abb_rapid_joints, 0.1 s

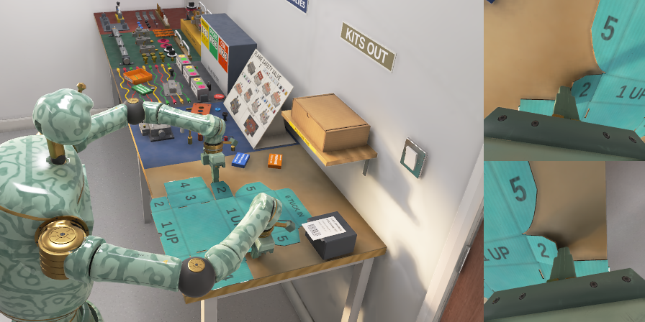R joints 97 32 -81 73 125 -105 72, 622 -182 874, -1 20 -98, 1 -98 -20, 0. L joints 104 36 -93 76 129 -95 68, 617 201 874, 1 -20 -98, 1 -98 20, 0. Torso joints 214. Base. Camera 189 -1134 1907, 30 77 -56, 94 -34 4
T_ROB_R: MoveAbsJ [97.4,32.5,-81.1,72.9,125.1,-104.6,72.0], vmax, fine, tool0;
T_ROB_R: g_MoveTo 0.0;
T_ROB_L: MoveAbsJ [104.2,36.4,-93.0,75.7,128.7,-95.4,67.8], vmax, fine, tool0;
T_ROB_L: g_MoveTo 0.0;
Set_torso [214.1];
Set_base [0.0,0.0,0.0];

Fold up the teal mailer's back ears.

T_ROB_R: MoveAbsJ [96.0,33.6,-77.3,72.9,128.4,-101.6,68.9], vmax, fine, tool0;
T_ROB_L: MoveAbsJ [102.7,38.0,-89.1,75.6,132.5,-92.7,64.3], vmax, fine, tool0;
Set_base [0.1,0.0,0.0];
